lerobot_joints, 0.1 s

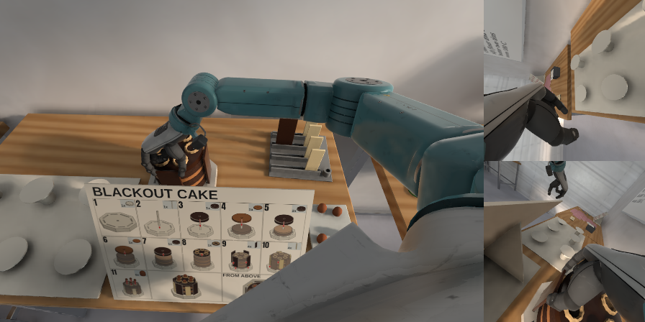R joints 65 32 -74 90 80 -53 -5, 477 -52 1014, -14 10 -98, 52 85 1, 33, tips 17 13 124, 15 78 125, 6 45 62. L joints 55 59 -63 111 25 -94 50, 472 410 1052, -14 48 -87, -97 -26 1, 21, tips 15 -22 124, 16 -72 126, 6 -43 74. Torso joints 435. Base. Head -31 52. Camera 97 -38 1485, 53 -31 -79, -51 -86 0
{"right_j1.pos": 64.8, "right_j2.pos": 32.2, "right_j3.pos": -74.3, "right_j4.pos": 89.6, "right_j5.pos": 79.9, "right_j6.pos": -53.2, "right_j7.pos": -5.4, "right_grip.pos": 35, "right_thumb_x.pos": 17.0, "right_thumb_y.pos": 12.9, "right_thumb_z.pos": 124.3, "right_index_x.pos": 15.2, "right_index_y.pos": 77.7, "right_index_z.pos": 125.3, "right_middle_x.pos": 6.4, "right_middle_y.pos": 45.0, "right_middle_z.pos": 62.3, "left_j1.pos": 54.9, "left_j2.pos": 59.2, "left_j3.pos": -63.2, "left_j4.pos": 110.6, "left_j5.pos": 24.8, "left_j6.pos": -94.4, "left_j7.pos": 49.8, "left_grip.pos": 22, "left_thumb_x.pos": 15.3, "left_thumb_y.pos": -21.9, "left_thumb_z.pos": 124.4, "left_index_x.pos": 15.7, "left_index_y.pos": -71.7, "left_index_z.pos": 125.6, "left_middle_x.pos": 6.4, "left_middle_y.pos": -43.3, "left_middle_z.pos": 74.2, "t1.pos": 435.2, "forward.pos": 0.0, "left.pos": 0.0, "turn_left.pos": 0.0, "pan.pos": -30.5, "tilt.pos": 52.1}

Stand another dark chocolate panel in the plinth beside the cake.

{"right_j1.pos": 64.3, "right_j2.pos": 32.0, "right_j3.pos": -74.5, "right_j4.pos": 89.1, "right_j5.pos": 79.7, "right_j6.pos": -52.7, "right_j7.pos": -5.8, "right_grip.pos": 19, "right_thumb_x.pos": 17.0, "right_thumb_y.pos": 29.9, "right_thumb_z.pos": 122.3, "right_index_x.pos": 17.0, "right_index_y.pos": 61.7, "right_index_z.pos": 123.1, "right_middle_x.pos": 6.4, "right_middle_y.pos": 45.1, "right_middle_z.pos": 62.2, "left_j1.pos": 55.0, "left_j2.pos": 59.2, "left_j3.pos": -63.2, "left_j4.pos": 110.6, "left_j5.pos": 24.8, "left_j6.pos": -94.3, "left_j7.pos": 49.8, "left_grip.pos": 22, "left_thumb_x.pos": 15.4, "left_thumb_y.pos": -21.7, "left_thumb_z.pos": 124.4, "left_index_x.pos": 15.6, "left_index_y.pos": -71.5, "left_index_z.pos": 125.6, "left_middle_x.pos": 6.4, "left_middle_y.pos": -43.9, "left_middle_z.pos": 73.8, "t1.pos": 435.2, "forward.pos": 0.1, "left.pos": 0.0, "turn_left.pos": 0.0, "pan.pos": -30.5, "tilt.pos": 52.1}
